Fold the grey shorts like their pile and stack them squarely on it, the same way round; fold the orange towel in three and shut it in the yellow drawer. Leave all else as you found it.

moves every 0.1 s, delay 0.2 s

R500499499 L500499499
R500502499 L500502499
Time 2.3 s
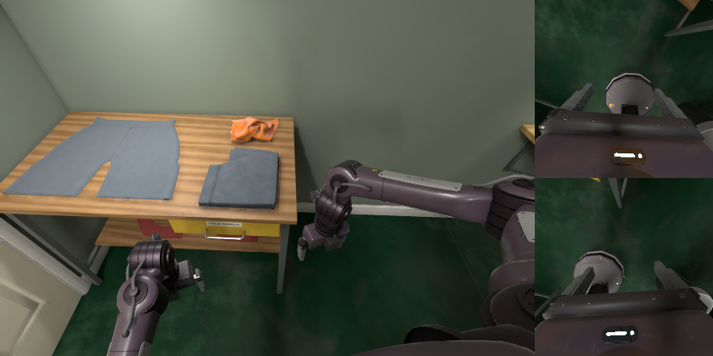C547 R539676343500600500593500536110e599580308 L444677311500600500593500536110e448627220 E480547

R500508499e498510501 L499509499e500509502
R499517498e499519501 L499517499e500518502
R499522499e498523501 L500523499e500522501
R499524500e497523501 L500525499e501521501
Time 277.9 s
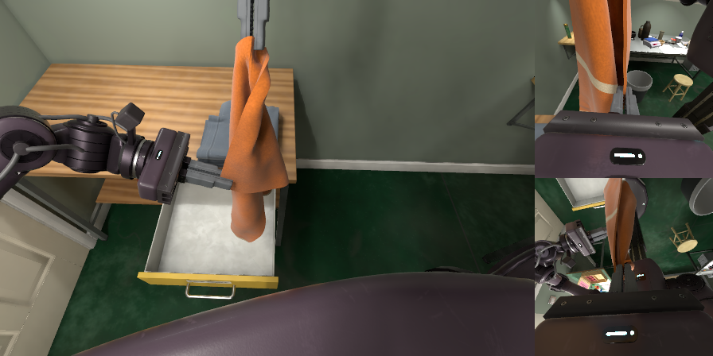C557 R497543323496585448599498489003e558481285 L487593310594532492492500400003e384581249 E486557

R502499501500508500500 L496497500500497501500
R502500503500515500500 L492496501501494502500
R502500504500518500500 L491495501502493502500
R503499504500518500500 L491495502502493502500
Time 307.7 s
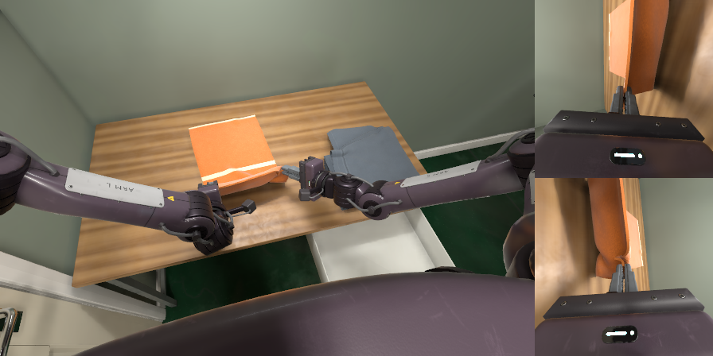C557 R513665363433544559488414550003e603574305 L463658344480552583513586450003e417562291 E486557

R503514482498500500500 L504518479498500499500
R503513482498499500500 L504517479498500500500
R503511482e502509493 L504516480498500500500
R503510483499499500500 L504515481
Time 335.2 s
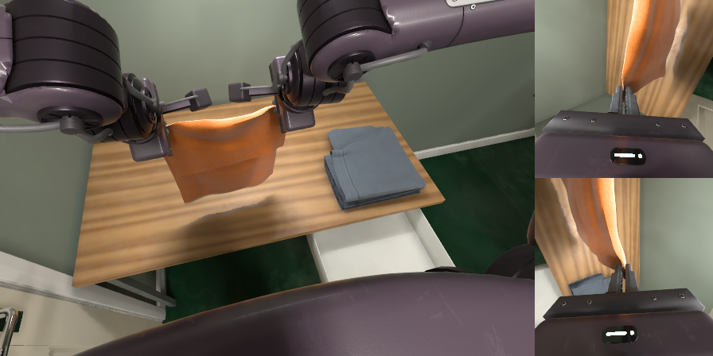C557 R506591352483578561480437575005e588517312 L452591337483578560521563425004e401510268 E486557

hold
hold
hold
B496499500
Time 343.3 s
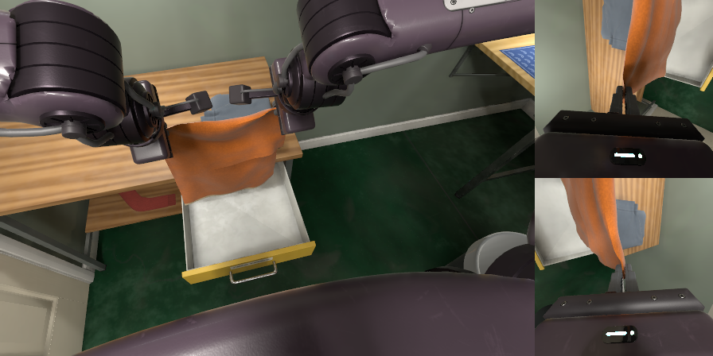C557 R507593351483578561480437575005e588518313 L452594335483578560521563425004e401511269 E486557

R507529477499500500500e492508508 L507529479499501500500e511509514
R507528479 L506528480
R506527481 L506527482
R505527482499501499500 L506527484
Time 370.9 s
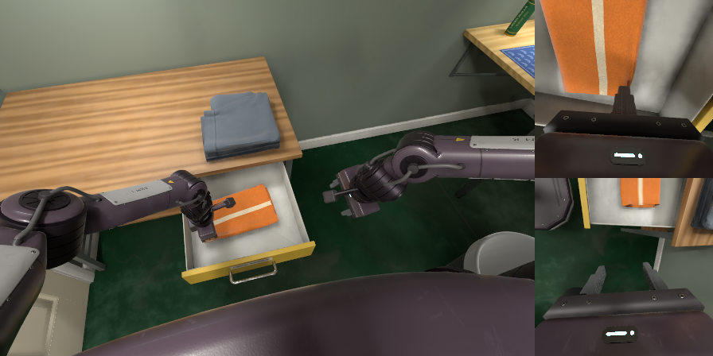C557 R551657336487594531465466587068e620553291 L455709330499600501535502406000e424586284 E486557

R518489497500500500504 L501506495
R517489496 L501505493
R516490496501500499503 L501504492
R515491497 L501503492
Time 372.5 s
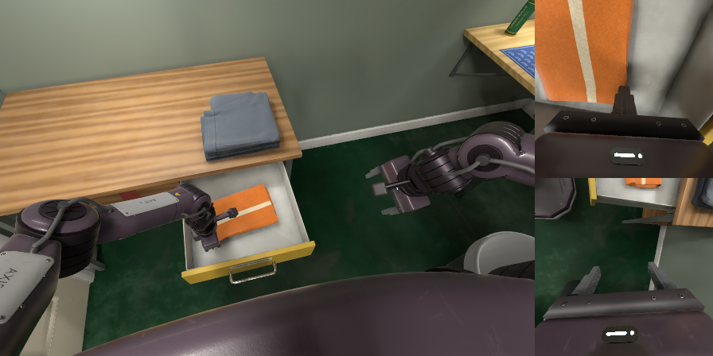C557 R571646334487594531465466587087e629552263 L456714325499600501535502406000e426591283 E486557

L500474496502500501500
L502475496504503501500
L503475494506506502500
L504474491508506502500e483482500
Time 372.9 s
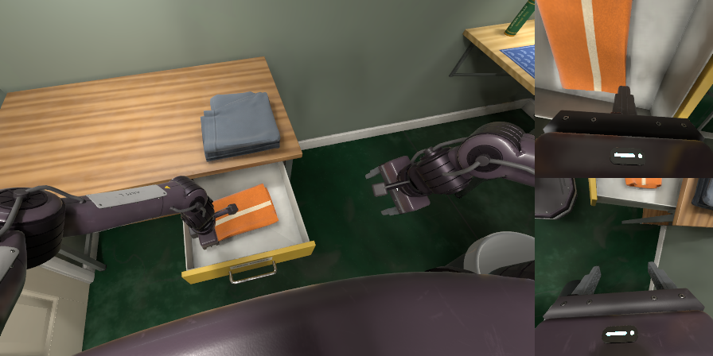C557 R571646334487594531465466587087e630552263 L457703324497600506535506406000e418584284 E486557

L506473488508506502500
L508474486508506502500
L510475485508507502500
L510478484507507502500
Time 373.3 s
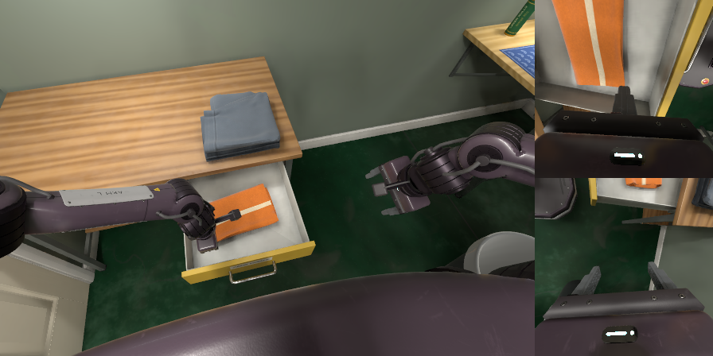C557 R571646334487594531465466587087e630552263 L459691320495598518525518405000e410576283 E486557

L511481484508506502500
L512486484510506501500
L514487485512507501500e500496502
L515488484513507501500e504497504
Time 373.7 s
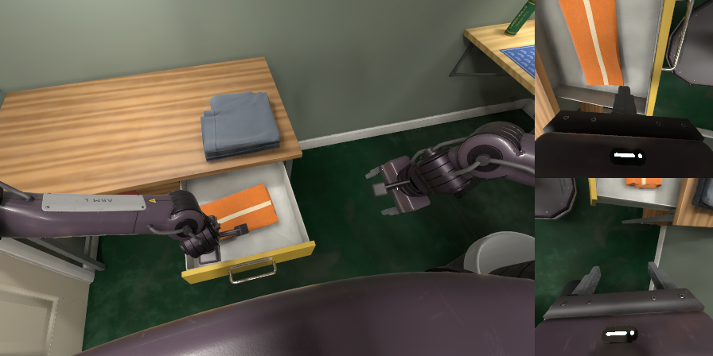C557 R571646334487594531465466587087e630552263 L464682314495595531515531406000e406572283 E486557

L518488483513507500500
L520490481512507500500
L521492481513507500500
L523494479513507500500
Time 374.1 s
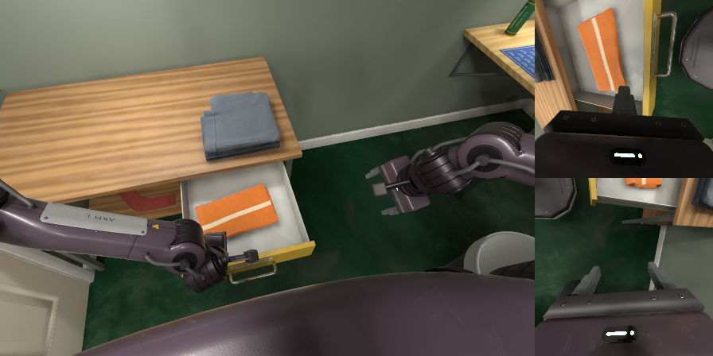C557 R571646334487594531465466587087e630552264 L472677307498587549504549413000e407571284 E486557

L522494480512507501500
L513497487507504501500
L503499496503501500500
L499500499
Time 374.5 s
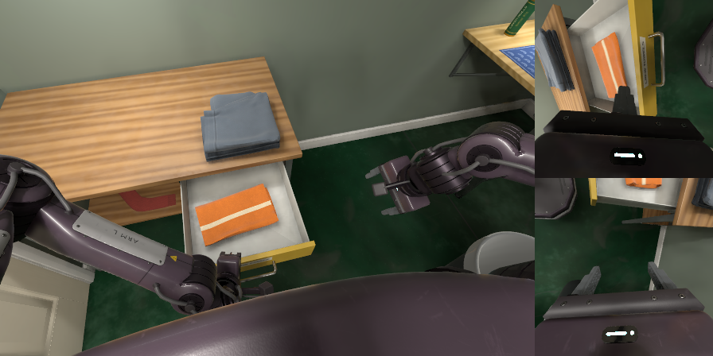C557 R570646334487594531465466587087e629552264 L482674299503577563495563423000e417573289 E486557

hold
hold
hold
L499499500
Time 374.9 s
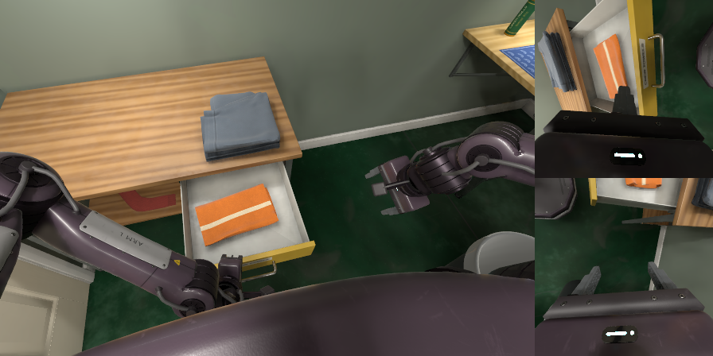C557 R570646334487594531465466587087e630552264 L482674299503576565495565424000e420573290 E486557

hold
hold
L499500499
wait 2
R499500499 L499501499
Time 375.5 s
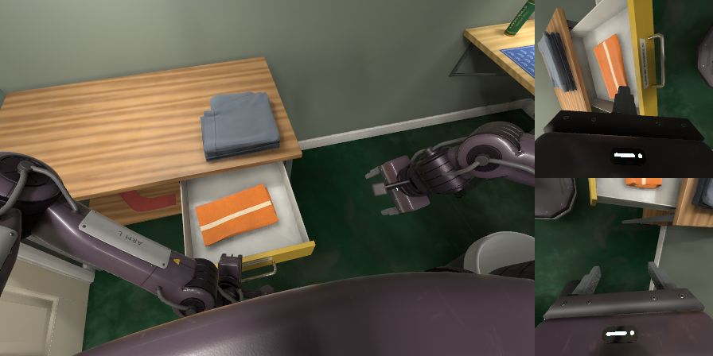C557 R570646334487594531465466587087e629552264 L482674299503576564495564424000e419572290 E486557

R499505499e500506502 L499506499e502505501
R500513498e500514501 L500513499e501513501
R500519499e500518502 L500519499e501518501
R500522499e499518504 L499523499e503519501
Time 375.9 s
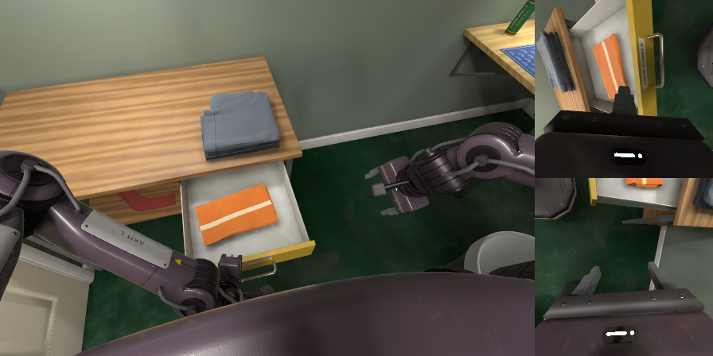C557 R570646334487594531465466587087e629552264 L482675299503576564495565424000e420572290 E486557

R499520499e500517504 L499521499e502518501
R499518499e500517503 L499518499e501517501
R499516498e500519501 L499517498e499517500
R500515498e500518501 L500516498e499517500
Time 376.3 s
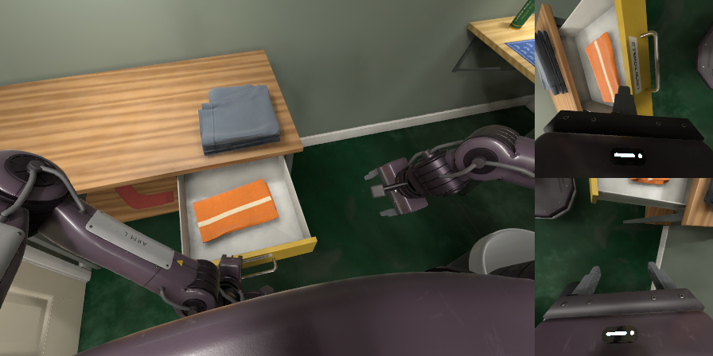C557 R570648334487594531465466587087e629552264 L482676299503576564495565424000e421573290 E486557

R500515499e500516502 L500515499e499517500
R499517499e500517503 L500517499e499517500
R499516499e500517503 L499517499e500516500
R499514499e500516502 L499515499e499515501
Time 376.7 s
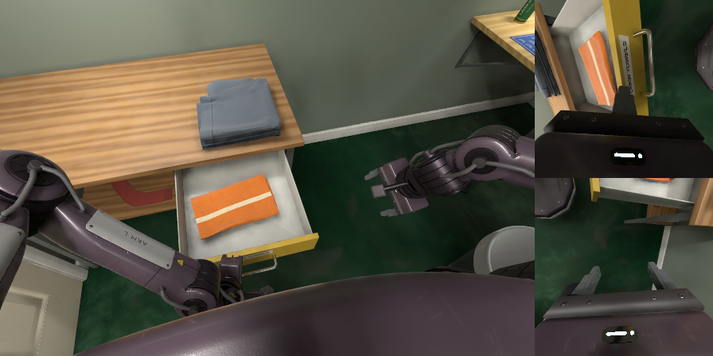C557 R570648334487594531465466587087e629551264 L482676299503576564495565424000e421572291 E486557

R499516498e500517502 L499516499e499516501
R500516499e500517502 L499516499e499517500
R500516499e500517502 L500516499e499517500
R499514499e500517501 L500515499e498516500
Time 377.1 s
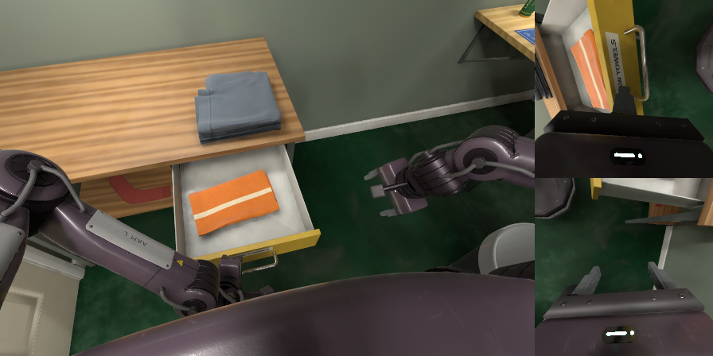C557 R570648334487594531465466587087e629552265 L482676299503576564495564424000e422573291 E486557

R499509499e500516499 L499510499e495515499
Re500510499 Le494509499
R500500498
hold
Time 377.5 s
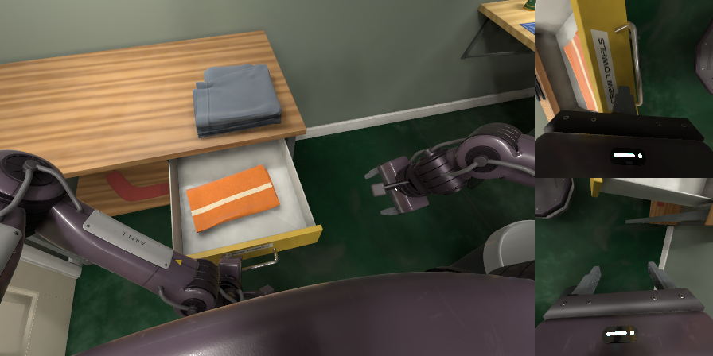C557 R570646334487594531465466587087e629552264 L482675299503576564495564424000e421572290 E486557

hold
hold
L499501501
L499501502
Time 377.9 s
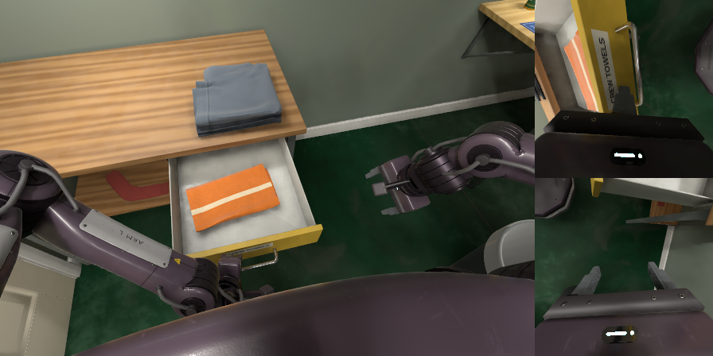C557 R570646334487594531465466587087e629552264 L482674299503576564495565424000e420572290 E486557

L499500504501500499500
L499500505
L498500506
L497501508501500500500
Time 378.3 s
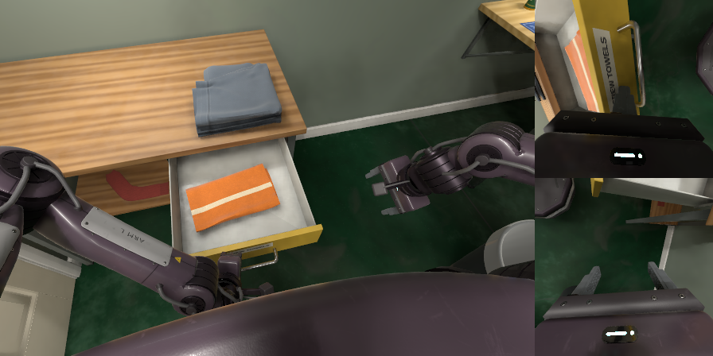C557 R570646334487594531465466587087e629552264 L481674301504576565496565424000e421571291 E486557

L496501512503500500500
L496501514503500500500
L495501517503500499500
L495500519503500499500e501493502
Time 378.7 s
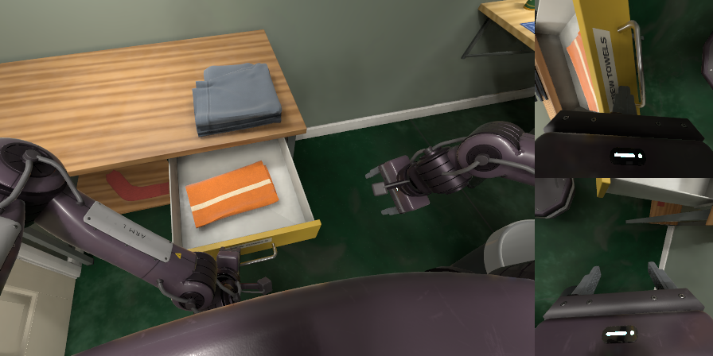C557 R570646334487594531465466587087e629552264 L480675305504574567495567426000e422569292 E486557

L495500521504500500500e487501496
L494500522504500500500e483507492
L493500522503500500500e487504494
L493500523503500500500e491502496
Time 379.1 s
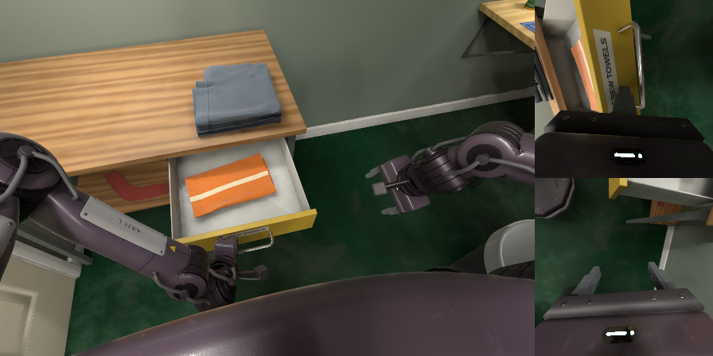C557 R570646334487594531465466587087e629552264 L479675312504571570496570429000e421567293 E486557

L493500524504500500500e494502497
L493500524504500500500e496503497
L493500524504500500500e497502498
L493500525504499499500
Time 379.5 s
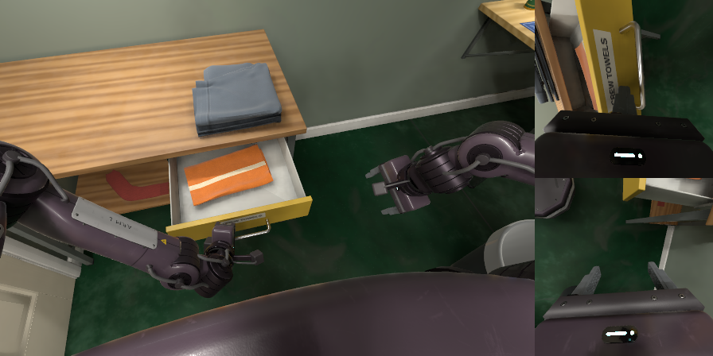C557 R570645334487594531465466587087e629552264 L476675323505567574496574433000e417568291 E486557

L493500526504499499500e498504498
L493500527503500500500e495506496
L493500527503500500500e493508494
L493500526504500500500e494510494
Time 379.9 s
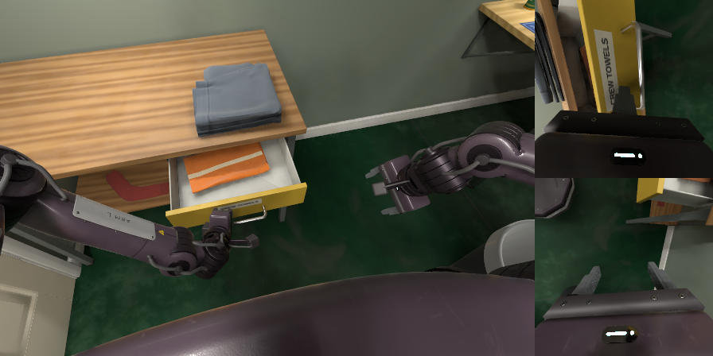C557 R570646334487594531465466587087e629552264 L473675335505563577497578437000e416568290 E486557

L493500525504500500500e495511494
L493500525504500500500e496511494
L493500524504500500500e497511494
L494500522503499500500e498512494
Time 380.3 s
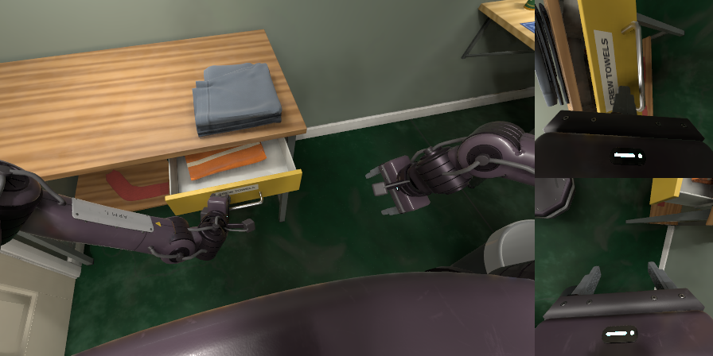C557 R571646334487594531465466587087e630552264 L471675345505560580496580441000e414572287 E486557

L494500520502499499500e498512494
L495500519502500499500e497511493
L495500519502500500500e499511494
L495500519502500500500e500512494
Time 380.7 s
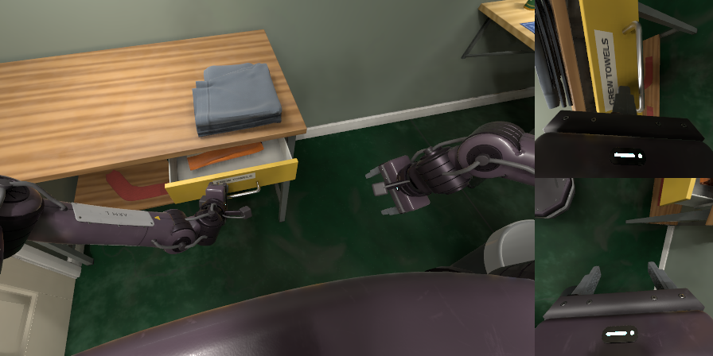C557 R571646334487594531465466587087e630552264 L468676357505556583497583444000e412577285 E486557

L495500517502500500500e500513493
L495500516502500500500e502512494
L495499516502500500500e505508499
L495499516502500500500
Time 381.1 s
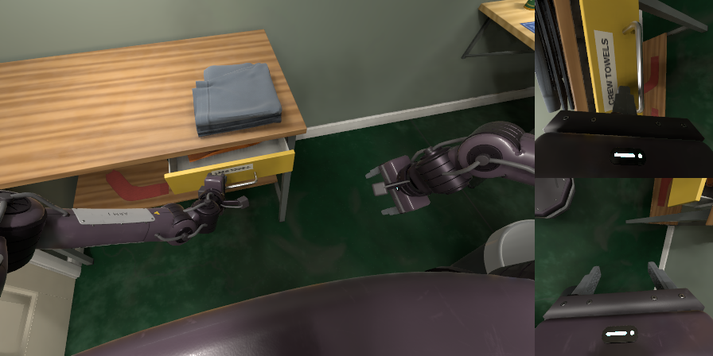C557 R571646334487594531465466587087e630552264 L466676364505554584497584447000e412582282 E486557

L496499515502500500500
L496499514502499500500
hold
L499499501501500500500
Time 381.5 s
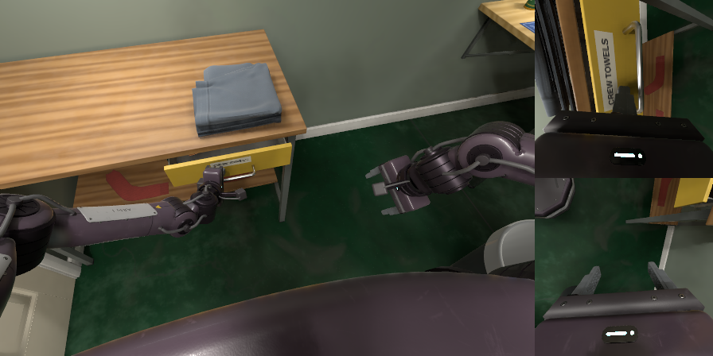C557 R571646334487594531465466587087e629552264 L464676372505551586497586449000e414584282 E486557

hold
hold
L499499500
L499499502
L498499505
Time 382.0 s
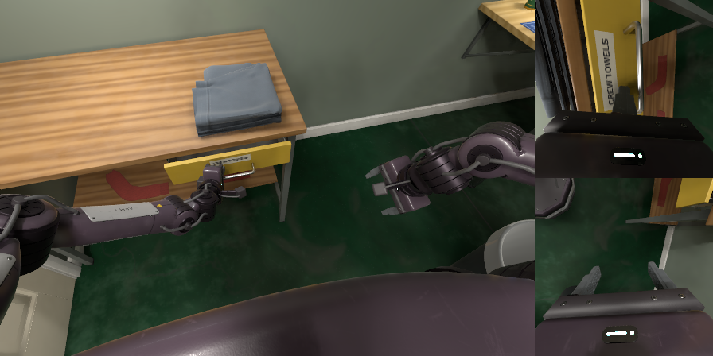C557 R571646334487594531465466587087e630552263 L464676373505550586497587450000e415585282 E486557

L498499506
L498499505
L498499505
L497499505
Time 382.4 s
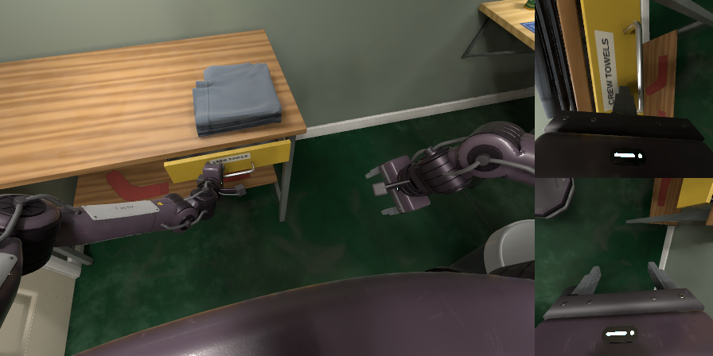C557 R571646334487594531465466587087e630552264 L463676375505550586497587450000e415585282 E486557

L497499505
L497499505
L497499505
L497499505
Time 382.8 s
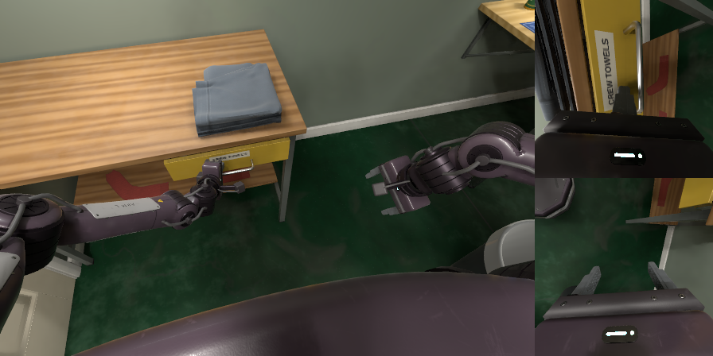C557 R571646334487594531465466587087e629552264 L463676377505550586497586450000e416585282 E486557

L497498505
L498498505501500499500
L499499504
L499500503500500500500
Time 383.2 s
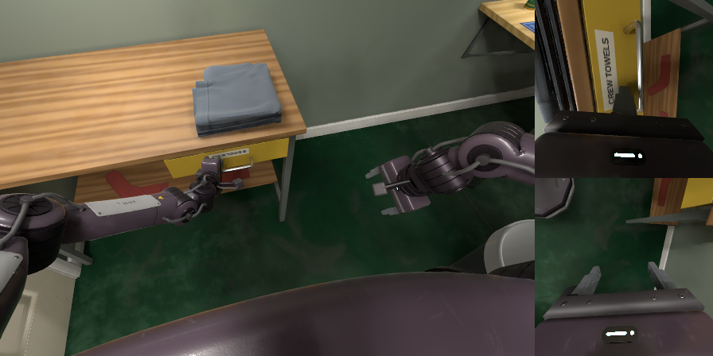C557 R571646334487594531465466587087e629552263 L462676380505550586497587450000e417585282 E486557

L499499504
L498498504
L498498504
L497498506
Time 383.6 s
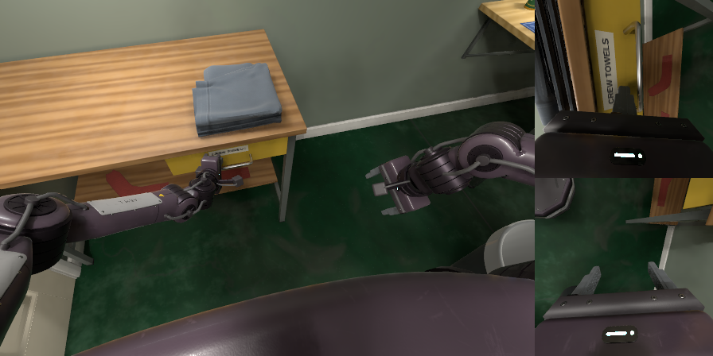C557 R571646334487594531465466587087e630552263 L461676382505550587497587450000e418586283 E486557

L497498508
L499500500500500500500
hold
hold
